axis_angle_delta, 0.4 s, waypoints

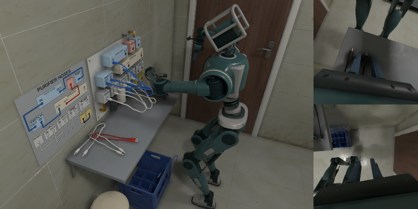R 298 -345 1053, 16 2 -99, 15 -99 0, 28. L 423 -25 860, -52 -5 -85, -7 100 -1, 28. Base. Camera -77 1354 1763, 31 -77 -56, -92 -38 1

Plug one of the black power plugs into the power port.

right position: 0.0 0.0 0.0
left position: 0.0 0.1 -0.7; rotation: 0.36 -0.85 -0.39 0.5; gripper: 0.0
base: 0.0 0.0 0.0
